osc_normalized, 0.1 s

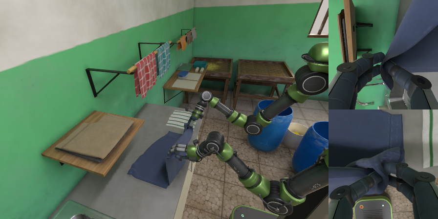R 653 -209 1078, 38 0 -93, 0 -100 0, 0, tips 0 -7 142, 12 9 145, -12 8 145. L 668 151 1181, 96 0 -27, -27 0 -96, 0, tips 0 6 146, 12 -6 147, -12 -7 147. Base. Camera 476 701 1838, 31 -77 -56, -94 -33 -5

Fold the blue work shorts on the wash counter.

[-0.042, 0.007, 0.000, 0.000, 0.000, 0.000, 1.00, 0.000, 0.000, 0.000, 0.000, 0.000, 0.000, 0.000, 0.000, 0.000, -0.042, -0.001, -0.004, 0.000, 0.000, 0.000, 1.00, 0.000, 0.000, 0.000, 0.000, 0.000, 0.000, 0.000, 0.000, 0.000, 0.042, -0.002, 0.000]
